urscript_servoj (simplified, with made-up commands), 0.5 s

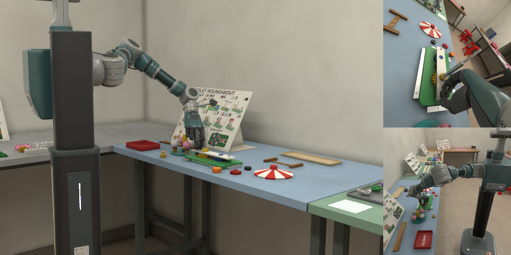R joints 105 26 120 97 33 56 -73, 159 -563 57, 1 0 -100, -97 25 -1, 18, tips 15 31 124, 25 64 126, 6 64 125, -10 43 56, -22 41 51. Torso joints 655. Base. Camera -1556 306 424, 89 -44 -15, -44 -90 0
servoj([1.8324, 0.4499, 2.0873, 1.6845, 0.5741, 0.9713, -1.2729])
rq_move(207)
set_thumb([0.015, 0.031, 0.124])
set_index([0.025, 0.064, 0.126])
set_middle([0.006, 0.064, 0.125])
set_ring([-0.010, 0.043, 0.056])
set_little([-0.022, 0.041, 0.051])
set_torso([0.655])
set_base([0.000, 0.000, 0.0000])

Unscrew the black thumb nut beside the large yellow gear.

servoj([1.8145, 0.5048, 2.0725, 1.6079, 0.6192, 1.1193, -1.1265])
rq_move(194)
set_thumb([0.015, 0.028, 0.124])
set_index([0.025, 0.067, 0.125])
set_middle([0.006, 0.066, 0.125])
set_little([-0.021, 0.041, 0.051])
